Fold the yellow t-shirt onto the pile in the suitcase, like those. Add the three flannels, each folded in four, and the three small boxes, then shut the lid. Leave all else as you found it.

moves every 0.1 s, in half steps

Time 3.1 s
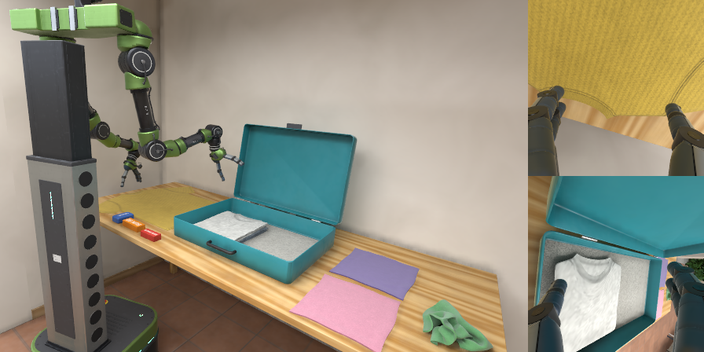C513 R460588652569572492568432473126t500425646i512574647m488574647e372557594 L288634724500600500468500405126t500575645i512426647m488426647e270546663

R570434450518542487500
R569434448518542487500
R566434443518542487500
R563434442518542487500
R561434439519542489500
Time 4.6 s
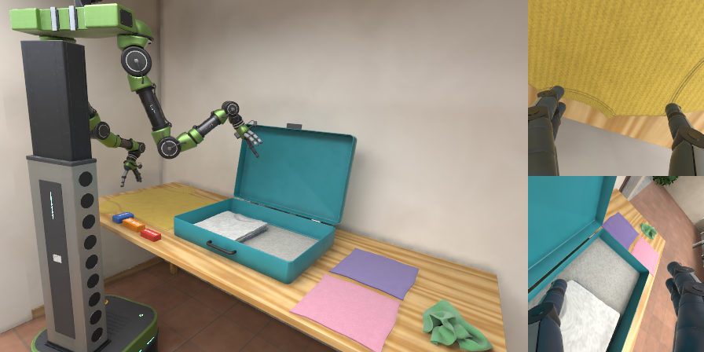C513 R494550614564565460500447415126t500425646i512574647m488574647e391552595 L288634724500600500468500405126t500575645i512426647m488426647e270546663

R528434417521540485500
R524434414521540485500
R521432413521540485500
R518434415523540484500
R514436418522538482500
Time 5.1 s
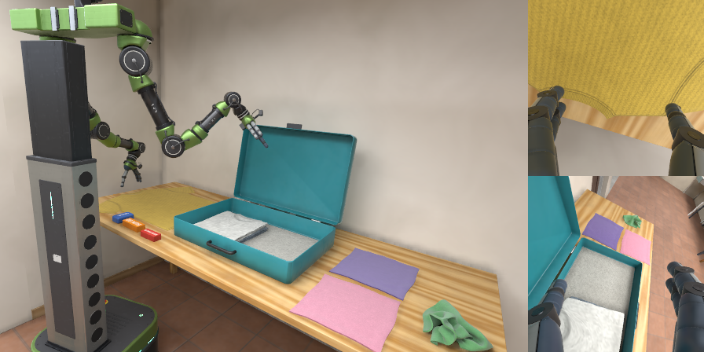C513 R499538597558566453472462412126t500425646i512574647m488574647e398550592 L288634724500600500468500405126t500575645i512426647m488426647e270546663

R511442424520534483500
R509450432516528488500
R506462450511520491500
R503476470
hold
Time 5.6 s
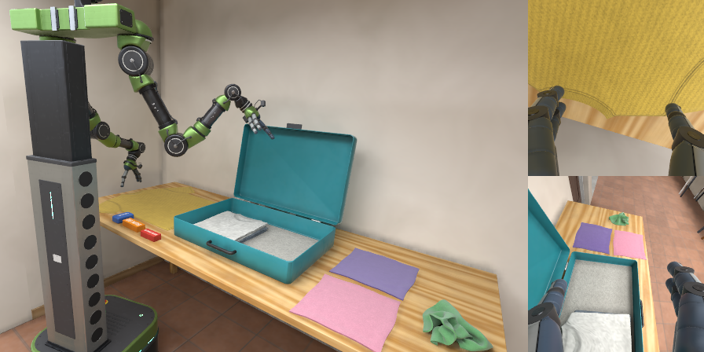C513 R501529585555567450454474415126t500425646i512574647m488574647e402548589 L288634723500600500468500405126t500575645i512426647m488426647e270546663

R497494495
hold
hold
R496498498
hold
hold
R495496496
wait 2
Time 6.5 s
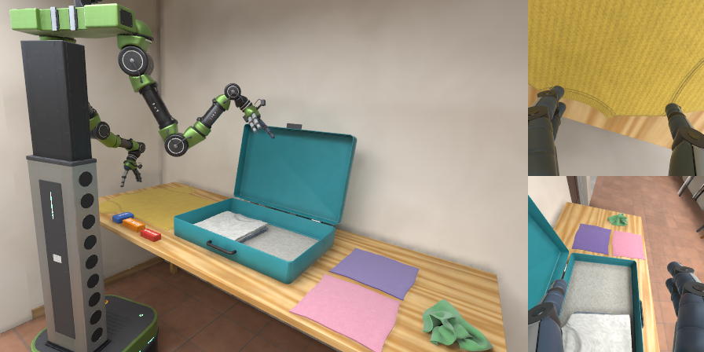C513 R501528584555567449453474415126t500425646i512574647m488574647e402548589 L288634723500600500468500405126t500575645i512426647m488426647e270546663

hold
B500500499
B500500490
B499500473
B498501455
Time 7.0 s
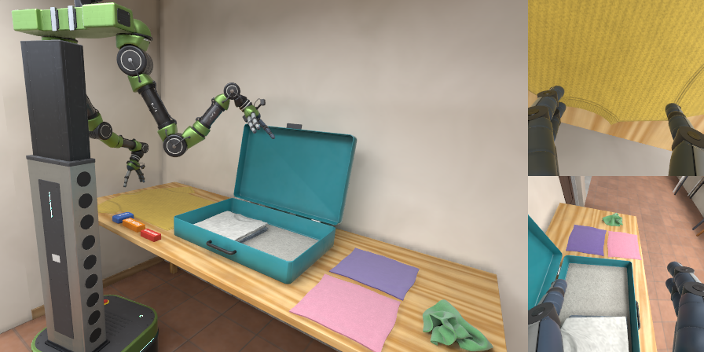C513 R500528574552566446449474418126t500425646i512574647m488574647e402548586 L295634724500600500463500407126t500575645i512426647m488426647e273546664

B497501443
B497501438
B497501440
B497501450
B498500466
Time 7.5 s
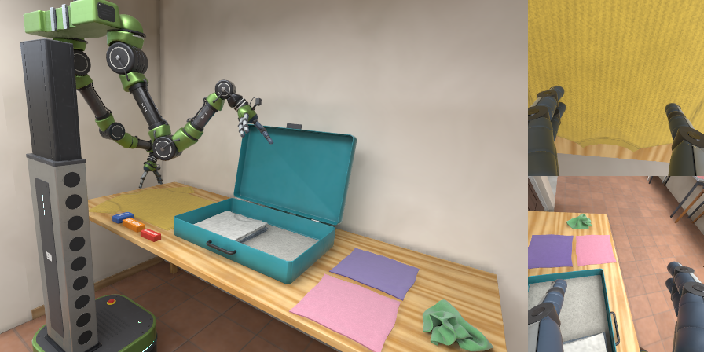C513 R494528532540567437433475430126t500425646i512574647m488574647e400548564 L322634721500600500445500417126t500575645i512426647m488426647e289546668

B499500484
hold
hold
R496498500
hold
